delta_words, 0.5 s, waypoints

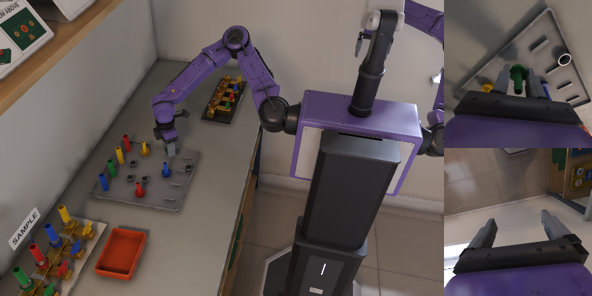R 581 755 1350, 0 100 0, -97 0 26, 94. L -208 997 1066, 0 100 0, 47 0 -88, 34. Base. Camera 1046, 0 68 73, 100 1 0

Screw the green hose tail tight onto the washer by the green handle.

R right 1 tipaway 0 L right 41 up 76 away 72 tipaway 0 close 34 B501500499
